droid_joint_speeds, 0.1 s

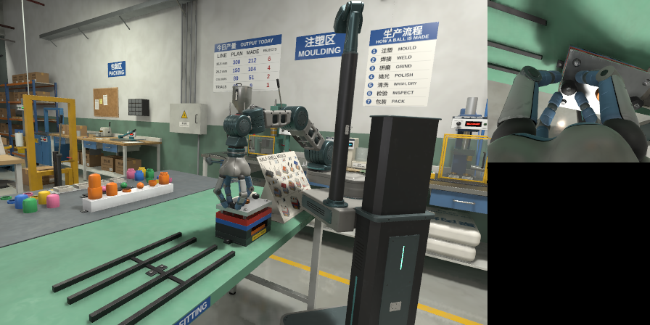R joints -30 -87 50 55 1 76 -168, -28 539 937, 1 0 -100, 23 -97 0, 41, tips 0 -30 158, 30 0 157, 0 30 157, -30 0 157. Torso joints 581. Base. Camera -894 746 1207, 95 -26 -15, -26 -97 5

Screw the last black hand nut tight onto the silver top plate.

[-0.02, 0.02, -0.01, 0.00, 0.00, 0.01, 0.46, 0.88, 0.000, 0.060, 0.000, -0.056, 0.000, 0.000, 0.000, -0.059, 0.000, 0.054, 0.000, 0.000, 0.000, 0.000, 0.000, 0.00]
